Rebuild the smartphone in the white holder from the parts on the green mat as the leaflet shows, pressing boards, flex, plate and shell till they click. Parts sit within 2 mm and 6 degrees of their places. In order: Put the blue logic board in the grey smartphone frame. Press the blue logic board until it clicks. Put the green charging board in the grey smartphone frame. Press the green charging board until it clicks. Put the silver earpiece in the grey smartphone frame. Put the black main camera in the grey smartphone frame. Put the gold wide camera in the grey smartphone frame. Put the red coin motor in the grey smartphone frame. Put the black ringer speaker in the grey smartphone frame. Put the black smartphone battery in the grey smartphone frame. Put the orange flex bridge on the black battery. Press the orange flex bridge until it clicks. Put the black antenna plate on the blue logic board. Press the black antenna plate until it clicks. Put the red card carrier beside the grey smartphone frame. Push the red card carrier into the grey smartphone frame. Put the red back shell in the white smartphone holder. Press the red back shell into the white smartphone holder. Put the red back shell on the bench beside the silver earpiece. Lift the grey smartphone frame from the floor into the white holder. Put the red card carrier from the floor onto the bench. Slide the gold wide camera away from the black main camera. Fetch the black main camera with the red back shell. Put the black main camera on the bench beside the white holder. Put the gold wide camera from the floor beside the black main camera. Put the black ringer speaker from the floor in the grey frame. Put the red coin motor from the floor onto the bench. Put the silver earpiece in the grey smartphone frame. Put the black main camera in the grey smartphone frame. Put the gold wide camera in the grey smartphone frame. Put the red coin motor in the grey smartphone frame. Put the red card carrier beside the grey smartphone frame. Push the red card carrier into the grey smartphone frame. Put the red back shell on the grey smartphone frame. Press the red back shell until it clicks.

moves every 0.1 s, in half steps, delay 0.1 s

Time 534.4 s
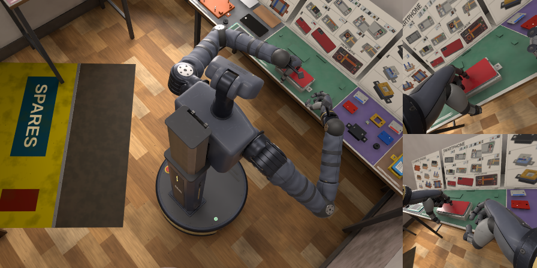C566 R629817431446562556572499570004t518533607i518561608m506544574r490540566l479539560e629828317 L614824466504600496424500435055t515501624i515406625m506456574r490460566l479461560e533801501

L500514500
L498514499
L500520500
L502524501
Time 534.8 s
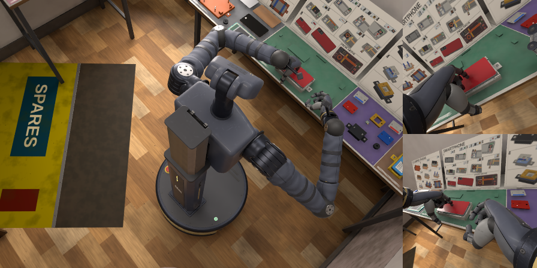C566 R628817431446562556572499570004t518533607i518561608m506544574r490540566l479539560e629828317 L614825465505600497424502436055t515501624i515404625m506456574r490460566l479461560e532802501

L502530501
hold
L500528503
Li502501501
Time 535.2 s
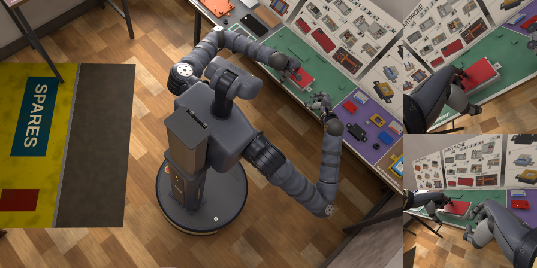C566 R628817431446562556572499570004t518533607i518561608m506544574r490540566l479539560e629828317 L614826465507600498424504436055t515501624i514404625m506456574r490460566l479461560e532803501

Li502501501
L502522504
L502508504
L503492503i502502501
L502476501
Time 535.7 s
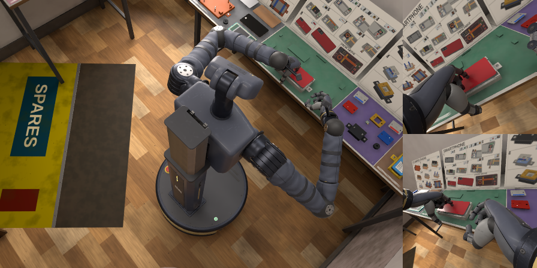C566 R628817431446562556572499570004t518533607i518561608m506544574r490540566l479539560e629828317 L614826466506600498424503435055t515501624i515405626m506456574r490460566l479461560e532802501

L500466500
L498476499i499499499
hold
hold
